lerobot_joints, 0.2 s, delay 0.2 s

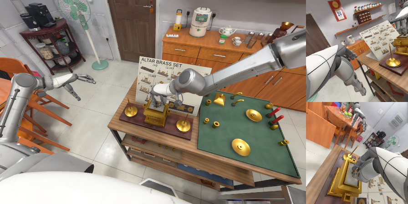R joints 105 31 -124 106 -15 -4 118, 502 122 165, 1 8 -100, 20 98 8, 1, tips 17 40 134, 26 58 136, 6 56 134, -11 47 60. L joints -13 48 34 114 92 -69 -20, 466 524 177, 25 -38 -89, -88 30 -38, 104, tips 9 10 133, 25 -112 135, 6 -113 135, -11 -113 131. Torso joints 803. Base. Camera 127 26 656, 60 19 -78, 30 -95 0
{"right_j1.pos": 104.6, "right_j2.pos": 30.5, "right_j3.pos": -123.9, "right_j4.pos": 105.6, "right_j5.pos": -14.7, "right_j6.pos": -4.0, "right_j7.pos": 118.5, "right_grip.pos": 1, "right_thumb_x.pos": 16.8, "right_thumb_y.pos": 39.6, "right_thumb_z.pos": 133.9, "right_index_x.pos": 25.7, "right_index_y.pos": 58.1, "right_index_z.pos": 136.0, "right_middle_x.pos": 6.4, "right_middle_y.pos": 55.9, "right_middle_z.pos": 134.5, "right_ring_x.pos": -10.7, "right_ring_y.pos": 46.9, "right_ring_z.pos": 60.2, "left_j1.pos": -13.3, "left_j2.pos": 47.7, "left_j3.pos": 34.3, "left_j4.pos": 114.4, "left_j5.pos": 92.3, "left_j6.pos": -68.9, "left_j7.pos": -20.2, "left_grip.pos": 100, "left_thumb_x.pos": 8.8, "left_thumb_y.pos": 10.0, "left_thumb_z.pos": 133.1, "left_index_x.pos": 24.9, "left_index_y.pos": -112.4, "left_index_z.pos": 134.9, "left_middle_x.pos": 6.5, "left_middle_y.pos": -112.6, "left_middle_z.pos": 135.3, "left_ring_x.pos": -11.3, "left_ring_y.pos": -113.2, "left_ring_z.pos": 131.3, "t1.pos": 803.0, "forward.pos": 0.0, "left.pos": 0.0, "turn_left.pos": 0.0}

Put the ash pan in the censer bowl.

{"right_j1.pos": 101.8, "right_j2.pos": 29.3, "right_j3.pos": -123.9, "right_j4.pos": 104.2, "right_j5.pos": -15.2, "right_j6.pos": -5.2, "right_j7.pos": 117.2, "right_grip.pos": 0, "right_thumb_x.pos": 11.8, "right_thumb_y.pos": 51.7, "right_thumb_z.pos": 129.9, "right_index_x.pos": 23.8, "right_index_y.pos": 51.0, "right_index_z.pos": 133.4, "right_middle_x.pos": 6.2, "right_middle_y.pos": 51.5, "right_middle_z.pos": 131.9, "right_ring_x.pos": -10.7, "right_ring_y.pos": 46.3, "right_ring_z.pos": 60.3, "left_j1.pos": -13.3, "left_j2.pos": 47.7, "left_j3.pos": 34.4, "left_j4.pos": 114.4, "left_j5.pos": 92.4, "left_j6.pos": -68.9, "left_j7.pos": -20.3, "left_grip.pos": 100, "left_thumb_x.pos": 8.8, "left_thumb_y.pos": 10.0, "left_thumb_z.pos": 133.1, "left_index_x.pos": 24.9, "left_index_y.pos": -112.4, "left_index_z.pos": 134.9, "left_middle_x.pos": 6.5, "left_middle_y.pos": -112.6, "left_middle_z.pos": 135.3, "left_ring_x.pos": -11.3, "left_ring_y.pos": -113.2, "left_ring_z.pos": 131.3, "t1.pos": 803.1, "forward.pos": 0.0, "left.pos": 0.0, "turn_left.pos": 0.0}
